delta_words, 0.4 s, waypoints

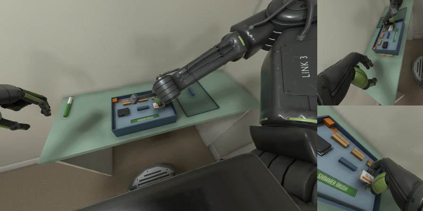R 4 401 326, 10 99 4, -25 -1 97, 29, tips 15 24 124, 24 68 125, 6 68 125, -10 42 56, -22 42 51. L -354 260 157, 2 100 0, -47 1 -88, 37, tips 15 -21 124, 24 -73 125, 6 -73 125, -10 -40 66, -22 -39 60. Base. Head -15 52. Camera 1263, 0 79 62, 100 0 0

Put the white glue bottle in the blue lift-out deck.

R right 0 open 9t500496500i500504500m500504500r500500500l500500500 L right 0 close 1t500500500i500500500m500500500r500500500l500500500 B500500500
